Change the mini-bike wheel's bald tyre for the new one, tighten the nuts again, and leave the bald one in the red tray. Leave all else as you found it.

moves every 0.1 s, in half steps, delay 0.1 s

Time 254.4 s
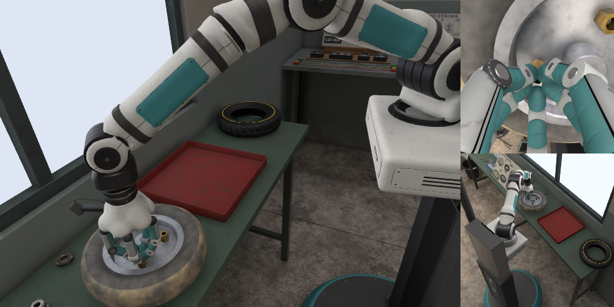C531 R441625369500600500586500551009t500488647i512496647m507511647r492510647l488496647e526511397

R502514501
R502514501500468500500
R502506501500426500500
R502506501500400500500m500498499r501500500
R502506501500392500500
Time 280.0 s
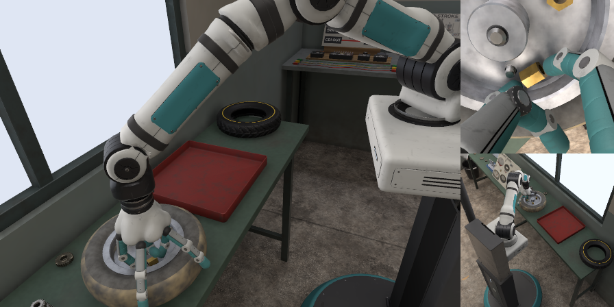C531 R448630369500600500565500424157t500527598i522493647m569595630r432593631l478493647e528509396

Ri495502500l505502500
Rt500500498
Rt500500498i495502500l505501500
Ri495501500l505501500
Ri495501500l505501500
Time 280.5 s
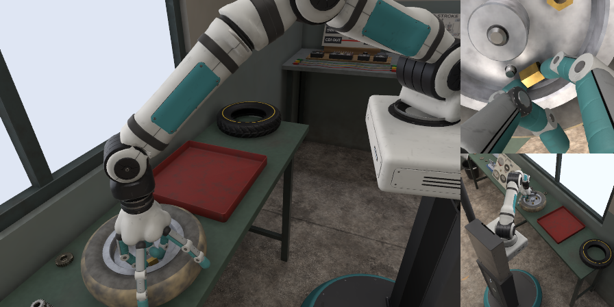C531 R448630369500600500565500424157t500527597i518495647m569595630r432593631l482495647e528509396

Rt500500502i495501500l505501500
Ri494501499
Ri494500500l505501500
Rt500500498i494500499l506501499
Ri493500498
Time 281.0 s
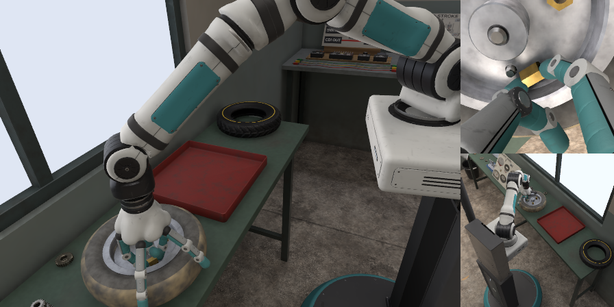C531 R448630369500600500565500424157t500527599i516495649m569595630r432593631l484495649e528509396

Rt500500499
hold
hold
R502488501
R502476501
R503458503499504502500
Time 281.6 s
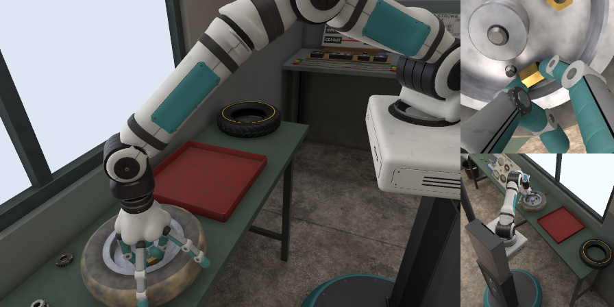C531 R448629369500600500565500424157t500527598i516495650m569595630r432593631l484495650e528508396

R505446508499510502500
R508442529499524504500
R513446554497540507500
R520462583495550513500
R524478599493556519500
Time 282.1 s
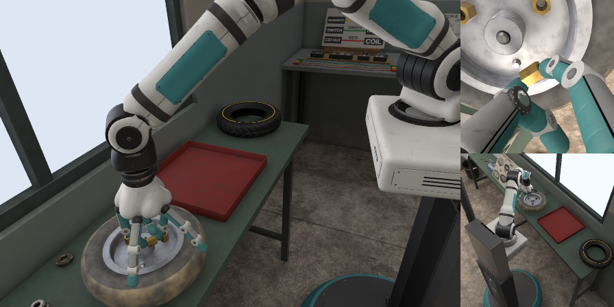C531 R449617374496600499551501414157t500528598i516495650m569595630r432593631l483495650e534498400

R525490606491558518500
R525496608491558518500
R523498607493556512500
R524498606493556506500
R524498606493558502500
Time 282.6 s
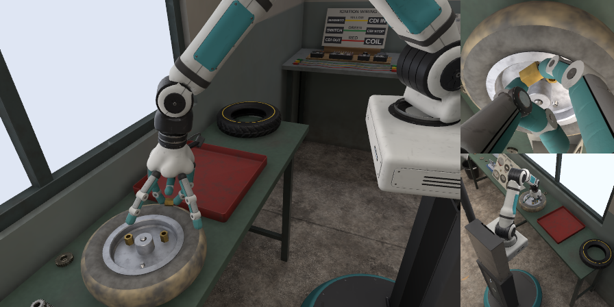C531 R455614402480598497500497400157t500528598i516495650m569595630r432593631l483495650e543485413

R525498608494558500500
R523496607494556500500
R524498606494556500500
R524498606494556500500
R523498607494558498500
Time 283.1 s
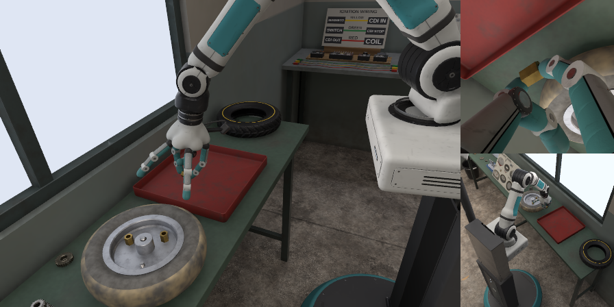C531 R461614430479598501449490414157t500527598i516495650m569595630r432593631l483495650e547482425

R523502607494558493500
R522510605494556489500
R519528600491556486500
R517548588490558481500
R513570567492558482500
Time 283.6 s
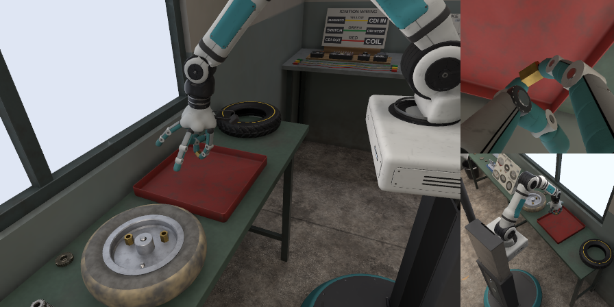C531 R466617458488599503412491453157t500528598i516495650m569595630r432593631l483495650e545485437

R510584547495554485500
R508584524497542490500
R503572510500530496500
R503556503500516500500
R504544501
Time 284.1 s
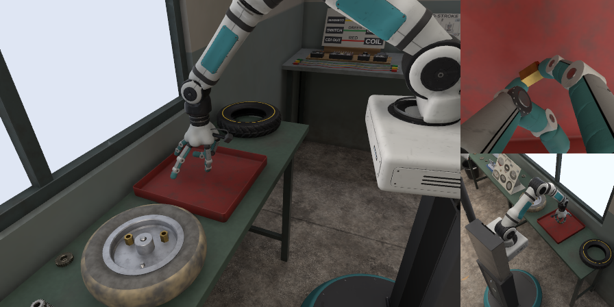C531 R468638469501600500400501495157t500528598i516495650m569595630r432593631l483495650e533500445

R503530499
R501518498
R502506501
hold
R502498501
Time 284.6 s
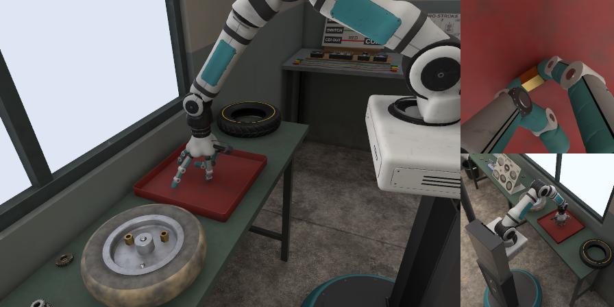C531 R468646469501600500400501497157t500528598i514495649m569595630r432593631l485495650e530505447

hold
hold
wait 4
Ri505498500l495498500
hold
Rt500500501i505498500l495498500
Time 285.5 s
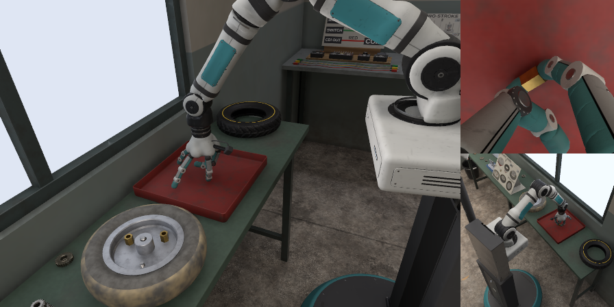C531 R468646469500600500400500497157t500528598i514495649m569595630r432593631l484495650e530505447

Rt500500502i506498501l494498501
Ri505499500l495498500
Rt500500499i505499500l495498500
Rt500500498i505499500l495498500
Ri505499499l496499499
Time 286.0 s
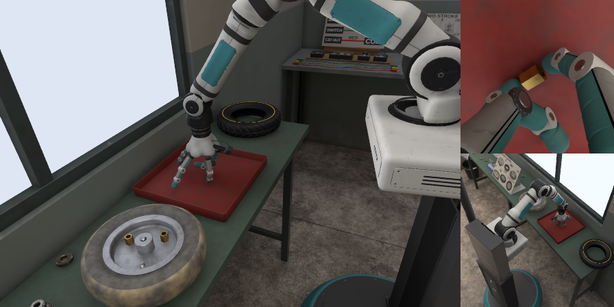C531 R468646469500600500400500497157t500528599i522492649m569595630r432593631l477492650e530505447

Rl497499499
Rt500500502i502500499l499500499
Ri499500498l501500498
hold
Rt500500498
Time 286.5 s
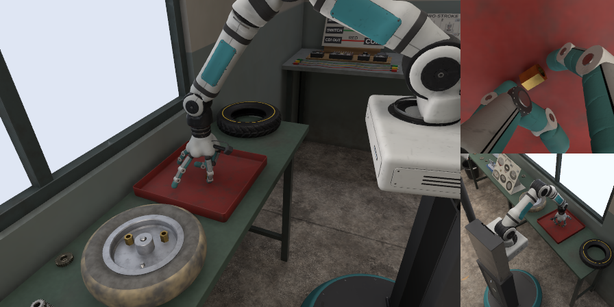C531 R468646469500600500400500497157t500528599i526491648m569595630r432593631l473491648e530505447

R503490499
R503482499500506500500t500500499
R503476499500526500500
R503476497500550500500t500500501
R506478496500562500500t500500502
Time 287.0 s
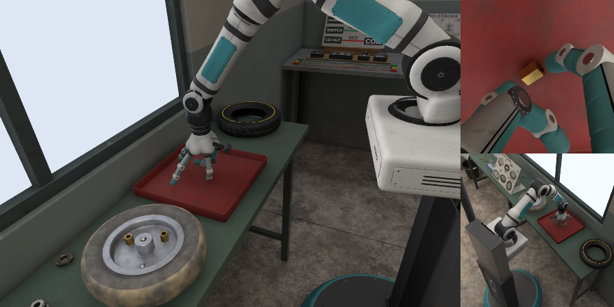C531 R468643469500600500400500505157t500528598i525491647m569595630r432593631l474492647e532503446

R505478498500564500500
R505478498500562500500t500500499
R505478498500562500500
R504478495500562500500
R504478495500558500500
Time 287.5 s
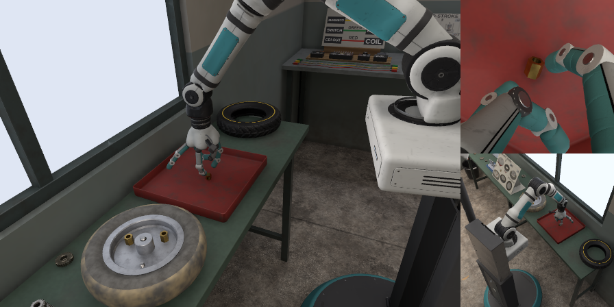C531 R469637468501600500419500559157t500528598i525491647m569595630r432593631l474492647e534499445

R505486498500538500500t500500501
Rt500500502
hold
Rt500500499
Rt500496506i505499499m499499501r504495505
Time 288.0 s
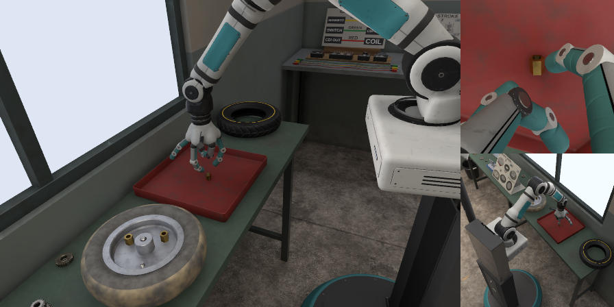C531 R470635467501600500439500579157t500528599i525491647m569595630r432593631l474492647e535497444

Rt500491521i508498501m494492508r505493507
Rt500490521i512497503m493491508r507491507
Rt500492509i512496503m493491508r507490507
Rt500493505i512496503m493490507r507490507
Rt500483519i512496502m493490507r507490506
